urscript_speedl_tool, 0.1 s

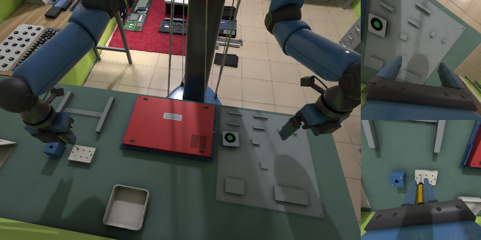R -343 547 252, 0 100 0, 100 0 10, 18. L 366 498 260, 0 100 0, 99 0 14, 94. Base. Camera 633, 1 86 52, 100 -2 0

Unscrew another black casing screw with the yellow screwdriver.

speedl(in_tool([0.004, 0.013, -0.030, 0.00, 0.00, 0.00]), a=5) # right
rq_move(255) # right
speedl(in_tool([0.000, 0.000, 0.000, 0.00, 0.00, 0.00]), a=5) # left
rq_move(0) # left
set_base([0.000, 0.000, 0.00])
